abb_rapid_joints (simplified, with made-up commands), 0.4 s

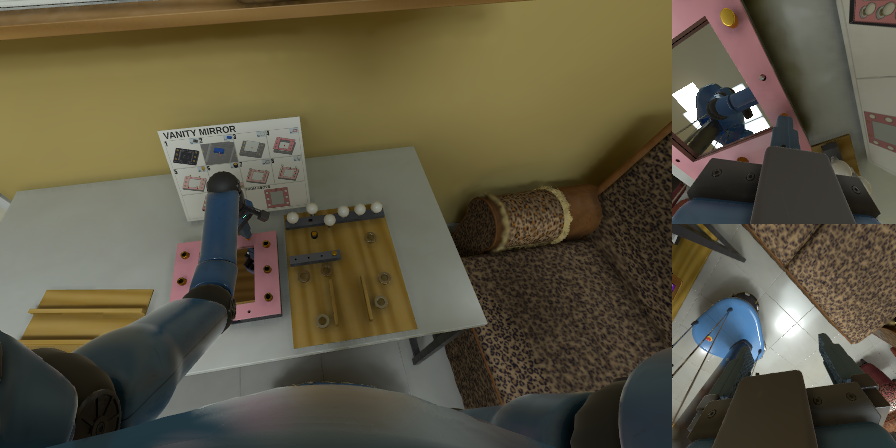R joints 99 -8 117 0 -109 -76, 32 -511 117, 0 0 -100, -40 -92 0, 94. L joints 10 25 67 0 -92 56, 577 302 71, 0 0 -100, 91 -41 0, 0. Torso joints 772. Base. Camera 100 3 884, 54 3 -84, 5 -100 0
T_ROB_R: MoveAbsJ [99.2,-7.8,116.9,-0.2,-109.2,-75.7], v10, fine, tool0;
T_ROB_R: g_MoveTo 94.0;
T_ROB_L: MoveAbsJ [9.8,24.6,67.3,-0.2,-91.8,56.0], v10, fine, tool0;
T_ROB_L: g_MoveTo 0.0;
Set_torso [771.5];
Set_base [0.0,0.0,0.0];

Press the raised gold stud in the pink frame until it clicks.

T_ROB_R: MoveAbsJ [99.1,-7.9,117.0,-0.2,-109.2,-75.6], v10, fine, tool0;
T_ROB_L: MoveAbsJ [9.8,25.1,63.6,-0.2,-88.7,56.0], v40, fine, tool0;
Set_base [0.0,-0.1,0.0];
